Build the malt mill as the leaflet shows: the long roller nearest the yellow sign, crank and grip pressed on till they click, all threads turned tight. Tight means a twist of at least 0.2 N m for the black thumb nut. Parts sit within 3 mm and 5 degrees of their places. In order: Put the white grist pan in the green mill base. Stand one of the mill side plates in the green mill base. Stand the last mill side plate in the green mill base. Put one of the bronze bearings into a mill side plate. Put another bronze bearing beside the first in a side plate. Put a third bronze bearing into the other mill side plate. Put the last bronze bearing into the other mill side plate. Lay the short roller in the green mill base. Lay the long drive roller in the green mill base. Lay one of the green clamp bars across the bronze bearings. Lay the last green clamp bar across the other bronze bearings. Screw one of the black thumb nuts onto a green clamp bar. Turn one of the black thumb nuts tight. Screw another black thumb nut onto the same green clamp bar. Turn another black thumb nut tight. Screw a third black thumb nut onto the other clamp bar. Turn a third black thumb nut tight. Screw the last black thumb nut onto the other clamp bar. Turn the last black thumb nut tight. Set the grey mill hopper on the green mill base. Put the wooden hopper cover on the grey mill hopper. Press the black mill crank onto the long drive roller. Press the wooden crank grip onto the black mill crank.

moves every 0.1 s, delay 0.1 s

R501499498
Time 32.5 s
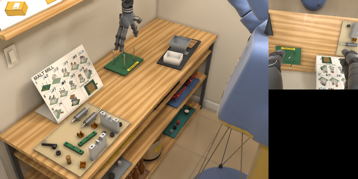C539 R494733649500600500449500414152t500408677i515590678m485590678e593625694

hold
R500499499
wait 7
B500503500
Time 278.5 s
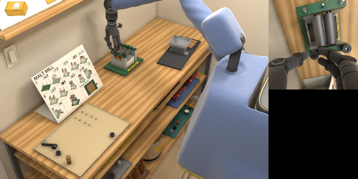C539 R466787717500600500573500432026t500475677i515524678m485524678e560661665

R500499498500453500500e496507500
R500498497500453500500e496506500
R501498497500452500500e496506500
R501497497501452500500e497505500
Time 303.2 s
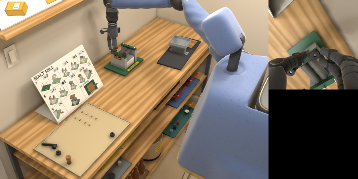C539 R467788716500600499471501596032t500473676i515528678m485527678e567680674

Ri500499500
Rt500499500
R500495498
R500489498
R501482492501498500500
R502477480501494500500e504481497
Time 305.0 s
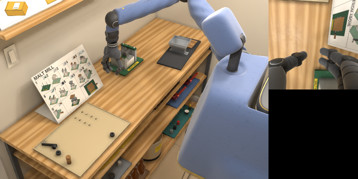C539 R471788647499600500414499552033t500472676i515527678m485527678e572668673

R502511437499481500500e478505492
R503512437499481500500e475504490
R503511437500481500500e471504487
R502511437500481500500e469504485
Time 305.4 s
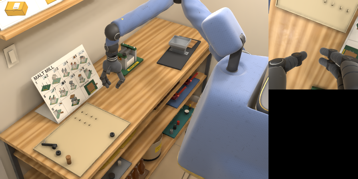C539 R472793620499600500403499525033t500472676i515527678m485527678e562668668

R502511437499481500500e468505483
R503511438499481500500e467506482
R503512438499481500500e465505479
R502511437499482500500
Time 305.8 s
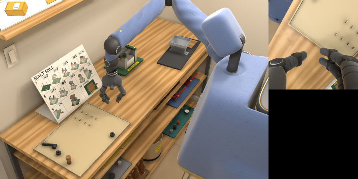C539 R473799593499600500400499496033t500472676i515527678m485527678e547669660

R502511437500482500500
R503511439500482500500e462507471
R503511444499483500500e465507470
R502509452499485500500
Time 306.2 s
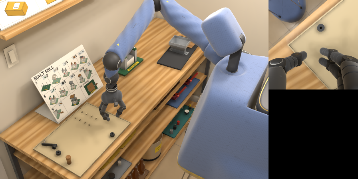C539 R474804567499600500405500469033t500472676i515527678m485527678e529670647

R502506464499489500500
R502504476500493500500
R501501487500496500500
R501500494
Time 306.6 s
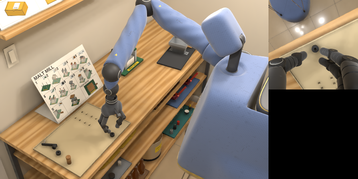C539 R475807551500600500412500453033t500472676i515527678m485527678e519673637

hold
hold
hold
hold
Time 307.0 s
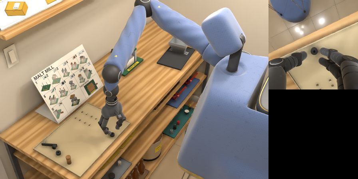C539 R475808549500600500413500452033t500472676i515527678m485527678e518673636

hold
R499499499
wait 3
R501503499t500502500i500499500m500499500
R501508499t500509497i500494498m500494498
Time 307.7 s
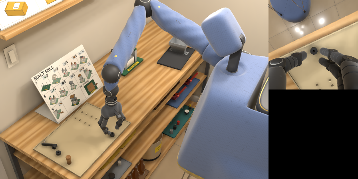C539 R475808550500600500413500452033t500472676i515527678m485527678e518673636

R501514499t500502500i500499500m500499500
R500518499t500509497i500493498m500493498e496513500
R500516499t500498501i500500501m500500501
R500510499t500503500i500498500m500498500
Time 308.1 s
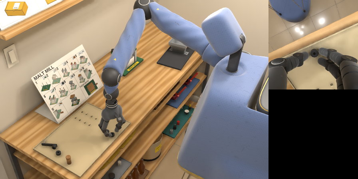C539 R475814550500600500413500452023t500477675i515523677m485523677e517677636

Rt500496502i500503501m500503501
R501500499i500501501m500501501
hold
hold
